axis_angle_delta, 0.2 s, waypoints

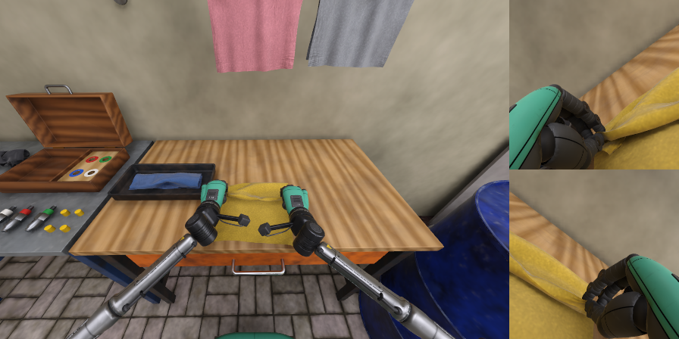R 530 -110 826, 57 0 -82, 82 1 57, 0, tips 17 50 120, 24 60 126, 4 56 124, -12 53 122, -28 55 109. L 551 113 830, 57 0 -82, -82 -1 -57, 0, tips 17 -47 121, 22 -59 126, 5 -55 124, -12 -52 122, -27 -54 109. Base. Head 0 34. Camera 140 0 1310, 75 0 -66, 0 -100 0

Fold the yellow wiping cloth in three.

right position: -0.1 0.0 0.0; thumb: 0.1 1.5 -0.8; index: -0.3 -1.7 -0.7; middle: 0.0 -0.4 -0.2; ring: 0.0 0.1 0.0; little: 0.0 0.1 0.0
left position: -0.1 0.0 0.0; thumb: 0.2 -1.8 -0.9; index: -0.2 1.7 -0.7; middle: 0.0 0.4 -0.2; ring: 0.0 -0.1 0.0; little: 0.0 -0.1 0.0
base: 0.0 0.0 0.0
